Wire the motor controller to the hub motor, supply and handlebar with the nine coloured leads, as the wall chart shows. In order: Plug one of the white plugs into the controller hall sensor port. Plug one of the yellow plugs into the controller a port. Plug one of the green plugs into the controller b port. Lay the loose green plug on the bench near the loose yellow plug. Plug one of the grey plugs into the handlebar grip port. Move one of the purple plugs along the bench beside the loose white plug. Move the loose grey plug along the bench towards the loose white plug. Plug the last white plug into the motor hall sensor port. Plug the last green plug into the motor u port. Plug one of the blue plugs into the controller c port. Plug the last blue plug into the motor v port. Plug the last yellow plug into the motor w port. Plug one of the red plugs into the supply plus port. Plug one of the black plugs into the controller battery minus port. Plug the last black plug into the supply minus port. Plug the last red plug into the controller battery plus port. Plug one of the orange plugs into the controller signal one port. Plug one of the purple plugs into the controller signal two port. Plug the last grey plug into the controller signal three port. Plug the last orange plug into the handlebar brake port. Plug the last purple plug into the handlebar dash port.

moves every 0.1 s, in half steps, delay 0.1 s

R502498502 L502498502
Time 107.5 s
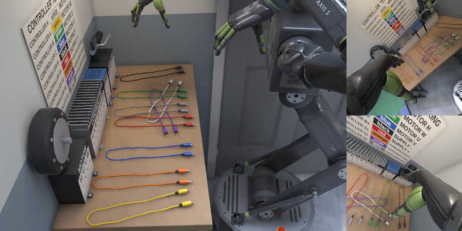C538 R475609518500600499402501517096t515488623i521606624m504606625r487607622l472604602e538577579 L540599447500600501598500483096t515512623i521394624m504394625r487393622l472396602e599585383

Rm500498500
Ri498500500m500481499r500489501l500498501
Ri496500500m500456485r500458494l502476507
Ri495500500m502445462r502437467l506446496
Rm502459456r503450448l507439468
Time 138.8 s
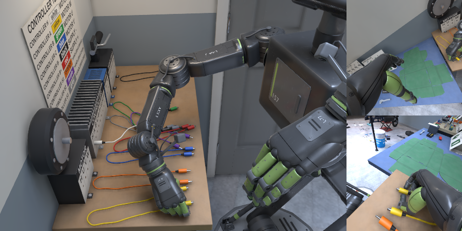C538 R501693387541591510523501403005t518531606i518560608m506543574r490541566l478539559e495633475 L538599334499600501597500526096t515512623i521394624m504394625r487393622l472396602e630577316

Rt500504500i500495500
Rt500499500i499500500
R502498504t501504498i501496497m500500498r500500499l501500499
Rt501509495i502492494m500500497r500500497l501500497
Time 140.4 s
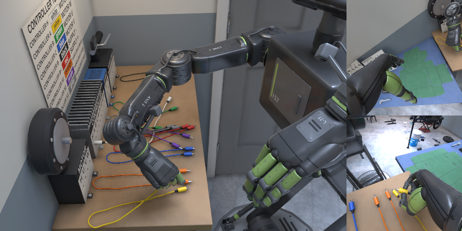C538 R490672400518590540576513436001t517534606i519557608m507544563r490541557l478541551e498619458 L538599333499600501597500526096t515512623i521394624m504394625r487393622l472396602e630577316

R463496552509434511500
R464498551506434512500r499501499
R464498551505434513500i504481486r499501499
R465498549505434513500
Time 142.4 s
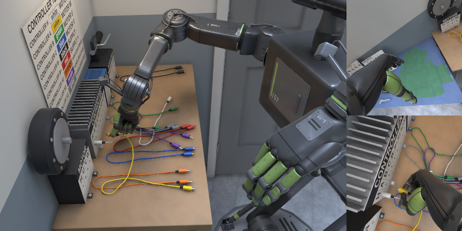C538 R440679446456576452502554584001t518534606i519557608m507545563r490543556l478542551e497608509 L538599334499600501597500526096t515512623i521394624m504394625r487393622l472396602e630577316

Rt502517490i504483488
Rt502515492i504485490m500500499
Rt501511495i502489493m500501499r500500499l500500499
Rt501509496i502491494
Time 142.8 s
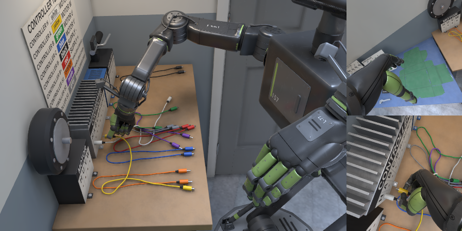C538 R439680446456576452501554584002t518534606i518557608m507545562r490543555l478542550e497609509 L539599334499600501597500526096t515512623i521394624m504394625r487393622l472396602e630577316

hold
hold
R503498500
R503498500
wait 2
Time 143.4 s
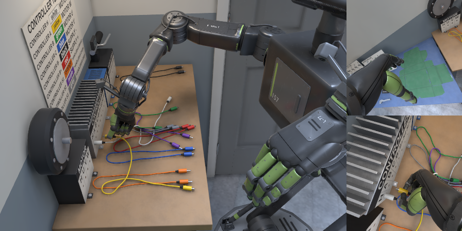C538 R439680445456576452501554584002t518534606i518557608m507546562r490543555l478542550e496609509 L538599334499600501597500526096t515512623i521394624m504394625r487393622l472396602e630577316

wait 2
R498500503500500497500
R493500503499498494500
R490502503500496493500e499496492
R489500505499498494500
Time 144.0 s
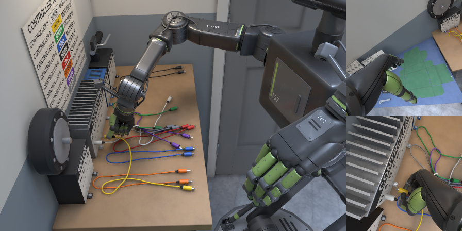C538 R438680446459577451501554584002t518534606i518557608m507546562r490543555l478542550e496609508 L538599334499600501597500526096t515512623i521394624m504394625r487393622l472396602e630577316

R489498505
R490498503
R492500501
R490498500
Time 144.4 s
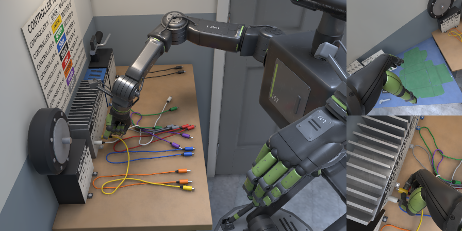C538 R435681446460578451502554584002t518534606i518557608m507546562r490543555l478542550e496609507 L538599334499600501597500526096t515512623i521394624m504394625r487393622l472396602e630577316

R492498501
R493498503
R496498502
R496498502501502498500
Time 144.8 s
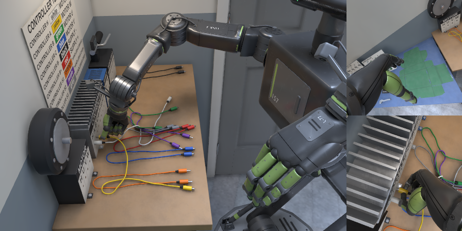C538 R433681446460578451502554584002t518534606i519557608m507546562r490543555l478542550e496609506 L538599334499600501597500526096t515512623i521394624m504394625r487393622l472396602e630578316

hold
R499498502498502499500
R496498502498502499500m500499501r500500501l501500501
Ri502489494
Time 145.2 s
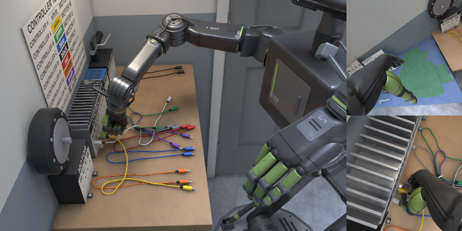C538 R433681446461578451504554584002t517534606i519557608m507546562r490543555l478542550e495610505 L539599334499600501597500526096t515512623i521394624m504394625r487393622l472396602e630578316

R496498502501502498500t502512494i503487492
R496498502t502514493i503485491
R494498501t503516491i504484489
Rt503518490i504482488
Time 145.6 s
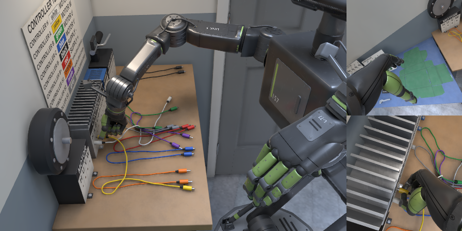C538 R433681446461579452505554584001t517534606i519557607m507545563r490543556l478542551e495610504 L539599334499600501597500526096t515512623i521394624m504394625r487393622l472396602e630577316

R496498502t504520488i505481486
hold
hold
R493498503498498499500
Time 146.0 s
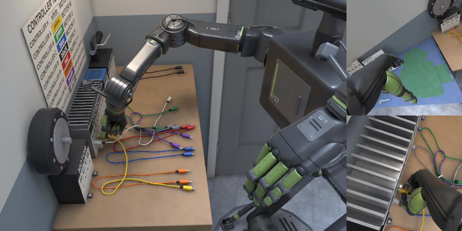C538 R432681446461579452505554584001t517535606i519557607m507545563r490543556l478542551e495610504 L539599334499600501597500526096t515512623i521394624m504394625r487393622l472396602e630577316

R490496503498498496500
R488496504
R486498502500504497500
R484498501501506496500
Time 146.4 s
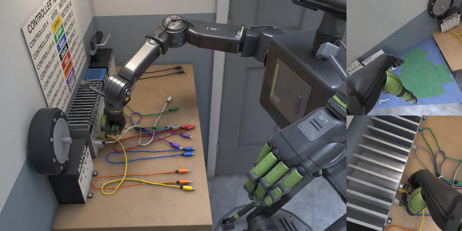C538 R432681446463579452507554584001t516535606i519557607m507545563r490543556l478542551e495610503 L539599334499600501597501526096t515512623i521394624m504394625r487393622l472396602e630577316

R483496503501506496500
R482496502500504497500
R480496501498504499500
R483498500498504499500
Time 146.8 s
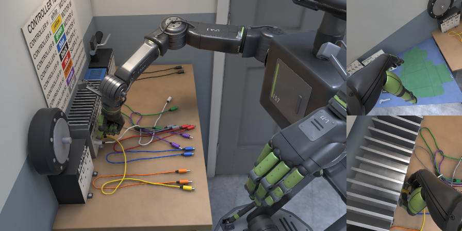C538 R431680446464581453511554584001t516535605i519557607m507545563r490543556l478542551e494610500 L539598334499600501597501526096t515512623i521394624m504394625r487393622l472396602e630577317

R483496500500504500500
R480496501500502500500
R478496499
R484498501499498502500
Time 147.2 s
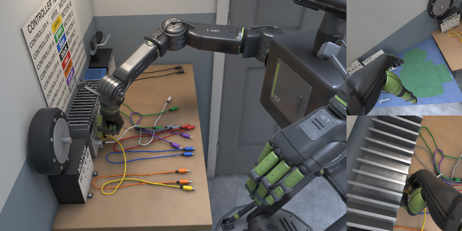C538 R430680446464581454513553584000t514536605i518557607m507545563r490543556l478542551e494611499 L539598334499600501597501526096t515512623i521394624m504394625r487393622l472396602e630577316

R492498501499494504500
R498500503499492504500
R502500504499492504500t505519489i504480487
R502500504
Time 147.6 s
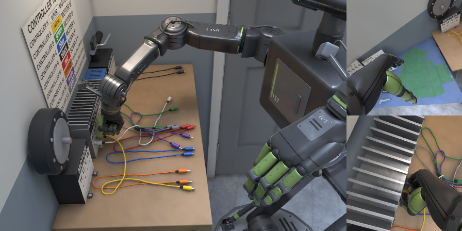C538 R431680446463580452508554584001t516535605i519557607m507545563r490543556l478542551e495610502 L539599334499600501597500526096t515512623i521394624m504394625r487393622l472396602e630577316

hold
hold
Rt502510495i502489495
R502496504t500500499i500499500
R511482513t500498500i500502500
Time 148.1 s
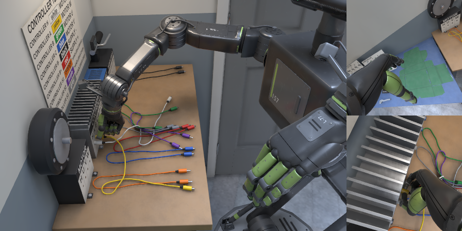C538 R431680446464580452507554584001t516535606i521557608m507545563r490543556l478542551e495610502 L538599334499600501597500526096t515512623i521394624m504394625r487393622l472396602e630577316

R523466523502504501500t499496500i498504499
R532460528504524501500
R539464525507546500500t501499500i499503500m500499504r500498503l500499503
R539472518511560498500i499502500m500498507r500497504
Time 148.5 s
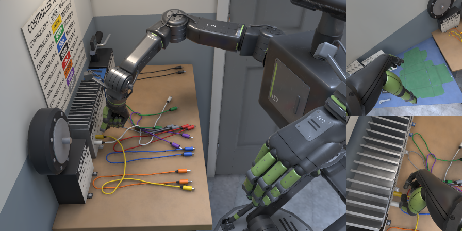C538 R436673451456581461522552583007t515531606i519561608m507544564r490542557l478542552e496605506 L538598334499600501597500526096t515512623i521394624m504394625r487393622l472396602e630578316

R538480512514564498500t502500500m500498507r500498506l501498506
R535486510512566496500t501500501m500500506l500499503
R535488510512568494500m500501505l500500503e492492455
R533490509510568493500r500500502l500500502
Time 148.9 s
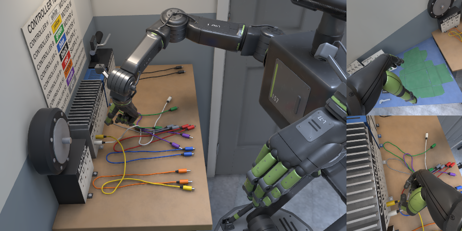C538 R444670455447585494561543567006t517531606i518563608m507543572r490540563l478540557e495603498 L538599333499600501597500526096t515512623i521394624m504394625r487393622l472396602e630577316

R531490508510566493500r500500502
R531494508509568491500r500500502
R530496506507568490500r500500502l500500501
R529496508505566489500
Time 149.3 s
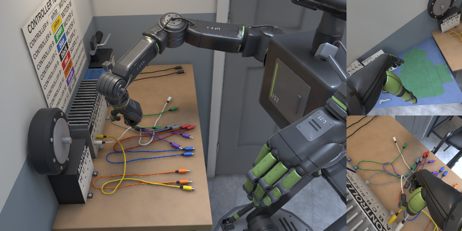C538 R451669457458587525589535530007t517531607i518563608m507544574r490540565l478540558e494605491 L538599334499600501597500526096t515512623i521394624m504394625r487393622l472396602e630577316

R529498508504566488500e498508482
R527498510502566487500l501499501e499502487
R527496510501566488500e497506498
R526496511499566487500
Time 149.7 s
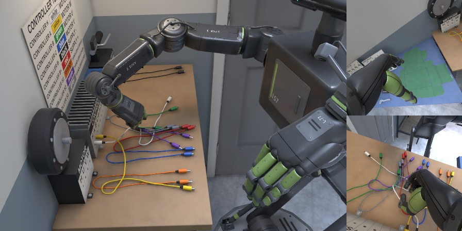C538 R458669459483589542595526484007t517531607i518563608m507544574r490540566l479539560e493606489 L538599334499600501597500526096t515512623i521394624m504394625r487393622l472396602e630577316

R526498511496566488500
R527498514496566488500
R528498515495566489500
R529500518493566490500
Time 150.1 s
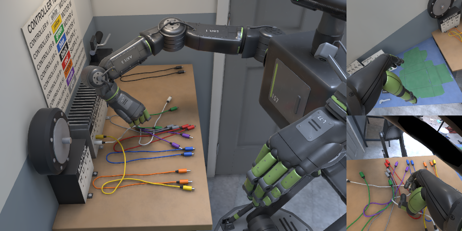C538 R464669461513590541578517439007t517531607i518563608m507544574r490540566l479539560e494609498 L538599334499600501597500526096t515512623i521394624m504394625r487393622l472396602e630578316

R528500522491568489500
R524506529490568490500
R517514532489566492500
R510526527487562494500
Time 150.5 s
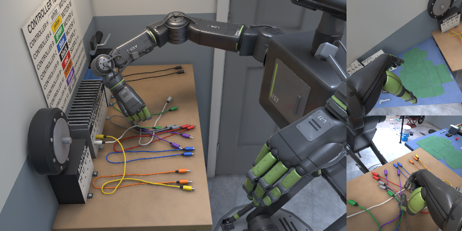C538 R470670466535591522539507408007t517531607i518563608m507544574r490540566l479539560e500612518 L538599334499600501597500526096t515512623i521394624m504394625r487393622l472396602e630578316

R506538519489556495500
R504542512492540497500
R503540507496524499500
R502524501
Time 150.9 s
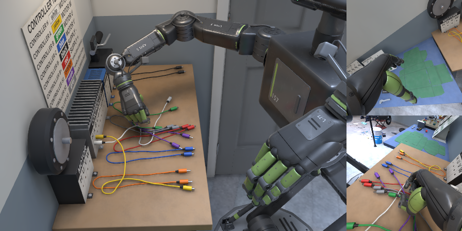C538 R471679468542591504509501400007t517531607i518563608m507544574r490540566l479539560e505617528 L538599334499600501597500526096t515512623i521394624m504394625r487393622l472396602e630577316

hold
R502498501500500500500
hold
hold
hold
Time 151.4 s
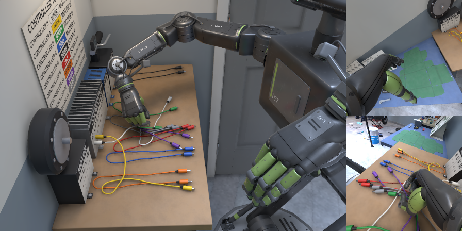C538 R471680468542591504508500400007t517531607i518563608m507544574r490540566l479539560e506617528 L538599334499600501597500526096t515512623i521394624m504394625r487393622l472396602e630577316

R518510503500490500500t500499500i499501500
R535522503500480500500
R541528505500478500500i500501500
R538526505499480502500
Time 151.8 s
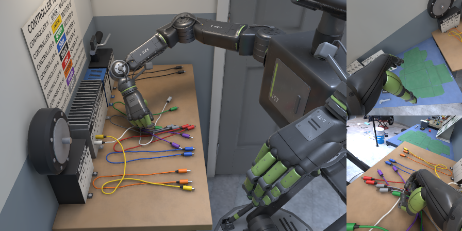C538 R476684469541591509519501402008t517531607i518564608m507544574r490540566l479539560e506619529 L538599334499600501597500526096t515512623i521394624m504394625r487393622l472396602e630577316

R524528505500486500500
R510528503
R503522500
R500516500
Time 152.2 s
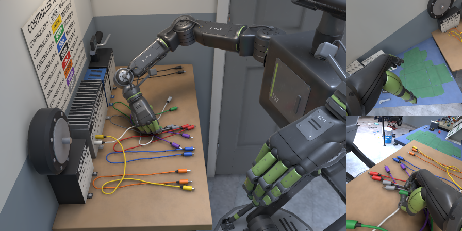C538 R479690469541590511525501403008t517531607i518564608m507544574r490540566l479539560e505621528 L538599334499600501597500526096t515512623i521394624m504394625r487393622l472396602e630577316

hold
hold
hold
R502500501
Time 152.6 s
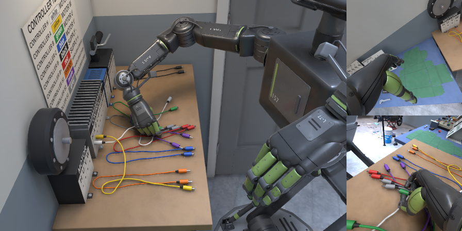C538 R479691469541591511525501403008t517531607i518564607m507544574r490540566l479539560e505622528 L538599334499600501597500526096t515512623i521394624m504394625r487393622l472396602e630577316

Rt500505500i500496501
R502502501
R502502501t500503500i500495500
R502502501t501498499i501494499
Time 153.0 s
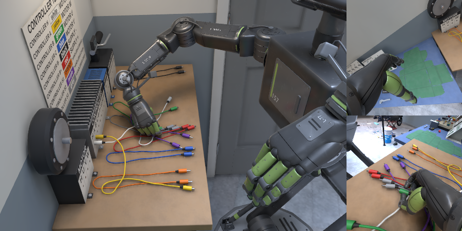C538 R479692469541591511525500403004t517533607i518562609m507544574r490540566l479539560e505622528 L538599334499600501597500526096t515512623i521394624m504394625r487393622l472396602e630577316

Rt501500498i501497498
Rt501505497i501494497m500500498r500500498l500500498
Rt501511495i502491494m500500497r500500497l500500497
Rt501513494i502488493m500500497r500500497l501500497
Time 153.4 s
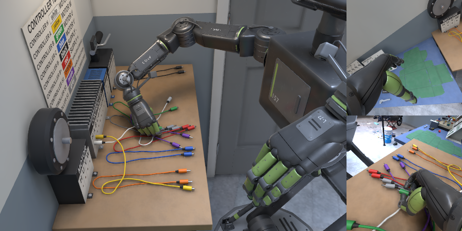C538 R479692469541591511525500403004t518532606i518559607m507544572r490540564l479539558e505622528 L538599334499600501597500526096t515512623i521394624m504394625r487393622l472396602e630577316

Rm500500497r500500497l501501497
R500502503i501491497m500500497r500500497
Rm500500497r500500497l500500498
Ri502490496m500500497r500500497l500500498
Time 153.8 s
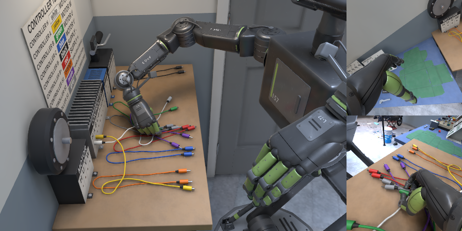C538 R479692469541591511525501403002t518534606i519558606m507544568r490540561l479540555e505622528 L539599334499600501597500526096t515512623i521394624m504394625r487393622l472396602e630577316

Rt501513494m500500497l500500498
R502502501i502489495m500500497r500501497l500501498
R502500501
R503498502m500501497l500501498
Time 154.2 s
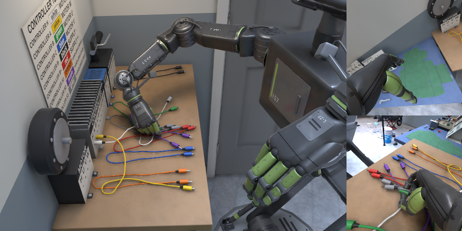C538 R479691469541591511525501403002t518534607i518558607m507544565r490541558l479540552e505622528 L538599334499600501597500526096t515512623i521394624m504394625r487393622l472396602e630577316

hold
R502500501i502488494r500501499l500501499
hold
hold
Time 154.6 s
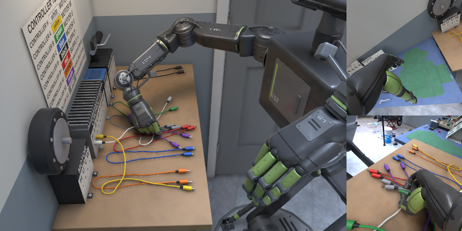C538 R479691469541591511525501403002t518534607i518557607m507545563r490542557l478542551e505622528 L538599334499600501597500526096t515512623i521394624m504394625r487393622l472396602e630577316

R500500503t501514493r499501499
R501498508
R502498514
R502498518
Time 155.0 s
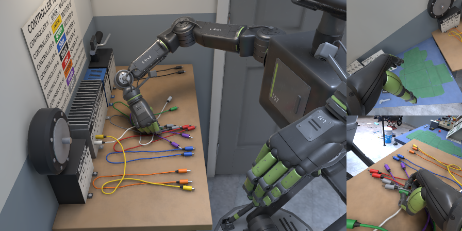C538 R479691470541591511525501403002t518534607i518558608m507545563r490542556l478542551e506622529 L538599334499600501597500526096t515512623i521394624m504394625r487393622l472396602e630577316

R502498518
R501500516
R500500510
R501500506
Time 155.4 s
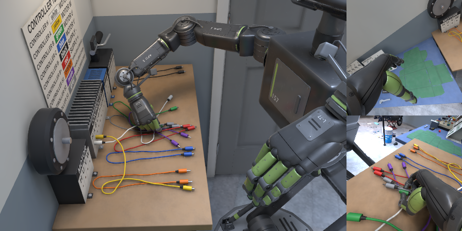C538 R479691473541591511525501403002t518534607i518558608m507545563r490542556l478542551e507622530 L538599334499600501597500526096t515512623i521394624m504394625r487393622l472396602e630577316

hold
hold
hold
R502498501t501512494i502489494m500500501r500500501
Rt500504497i501498497m500499505r500499502l501498502
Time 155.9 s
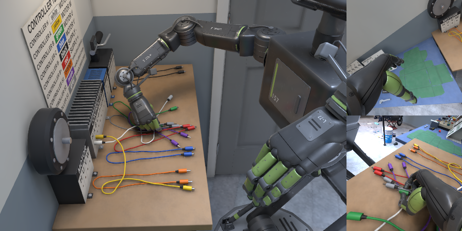C538 R479691473541591511525501403002t518534607i518558608m507545563r490542556l478542551e507621530 L538599334499600501597500526096t515512623i521394624m504394625r487393622l472396602e630577316

R500498500t499495500i499507499m500499509r500499505l500499504
R500494500t499493499i499511500m499501508r500498508l500498505
R502480501t499491500i498511501m499500506r500499508
R503464500i499508500m500500504r500499507l500500502
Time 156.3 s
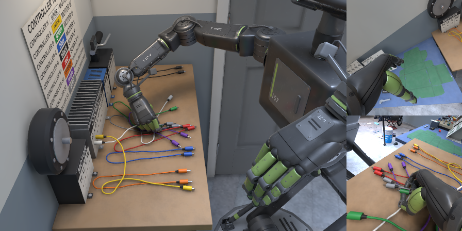C538 R479690473541590511525501403011t517529606i518566608m506544572r490540563l478540556e507621530 L538599334499600501597500526096t515512623i521394624m504394625r487393622l472396602e630577316

R503450500i500502500m500499502r500500503l501500502
R502444501i500499500r501500500
R502462501i500498500r500500499
Rl500500502
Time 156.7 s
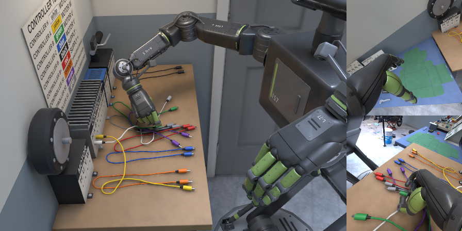C538 R479680473541591511525501403016t517525606i517570608m506544574r490540567l479539558e508617532 L538599334499600501597500526096t515512623i521394624m504394625r487393622l472396602e630577316

R502498501
hold
R500496500t501505500i501495500
R497486498
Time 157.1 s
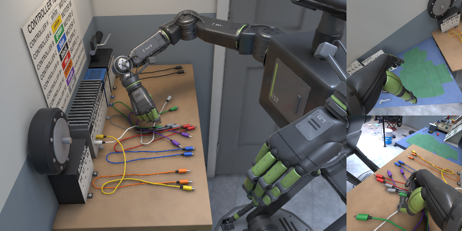C538 R479680473541591511525501403015t517526606i517568608m506544574r490540567l478539560e508617532 L538599334499600501597500526096t515512623i521394624m504394625r487393622l472396602e630577316

R489476495i500495500
R478480489t500502500i500497500
R472492485
R478510487t499499500i500499500
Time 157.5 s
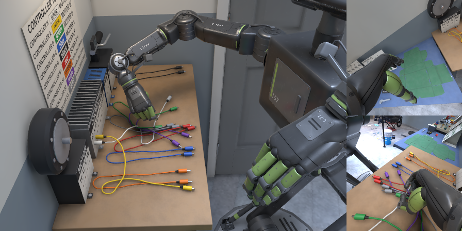C538 R475677471541591511525500403008t518531606i518563608m506543574r490540567l478539560e505616528 L538599334499600501597500526096t515512623i521394624m504394625r487393622l472396602e630577316

R487522491t500501499i501496498m500500499r500500499l501500499
R496518495t500501500i500499500m500500501l501500500
Rt500502499i500497499m500500499
Rt500500501i499501501m500500501
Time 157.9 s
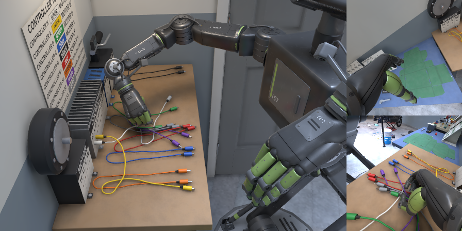C538 R473680470541590511525500403006t517531606i518561607m506543574r490540566l479539559e504618525 L538599334499600501597500526096t515512623i521394624m504394625r487393622l472396602e630577316

hold
R503500502t500498501i500503501
R513508506499502502500t500499500i500502500
R522516511500506500500
